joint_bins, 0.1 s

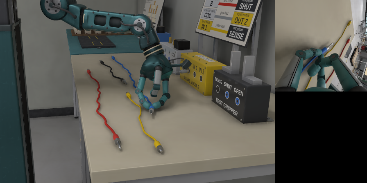R joints 23 -9 94 -11 -57 127, 304 -220 839, -24 -62 -75, -86 -23 46, 11, tips 0 -7 147, -19 -11 99, -12 7 151. Torso joints 811. Base. Camera 65 -1067 1145, 21 93 -29, 98 -22 1

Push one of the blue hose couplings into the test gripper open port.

128 127 134 129 123 126 0 128 128 128 128 128 128 128 128 128 128 128 128 128
